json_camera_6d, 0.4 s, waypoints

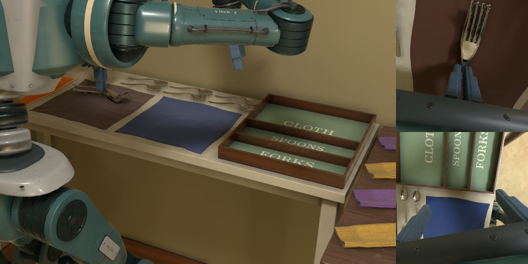R 99 -177 1427, 23 91 34, -12 37 -92, 110. L -276 -132 1706, -1 89 46, -44 41 -80, 6. Base. Camera 719, 1 -89 -46
{"right": {"position": [0.099, -0.177, 1.427], "rotation": [0.966, -0.167, -0.198, -0.124, 0.373, -0.920], "gripper": 0.110}, "left": {"position": [-0.276, -0.132, 1.706], "rotation": [0.899, 0.212, -0.383, -0.438, 0.410, -0.800], "gripper": 0.006}, "base": [0.000, 0.000, 0.000]}

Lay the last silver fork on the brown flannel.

{"right": {"position": [0.099, -0.177, 1.427], "rotation": [0.966, -0.166, -0.198, -0.124, 0.373, -0.920], "gripper": 0.110}, "left": {"position": [-0.276, -0.128, 1.707], "rotation": [0.899, 0.212, -0.384, -0.438, 0.411, -0.799], "gripper": 0.000}, "base": [0.000, 0.000, 0.000]}
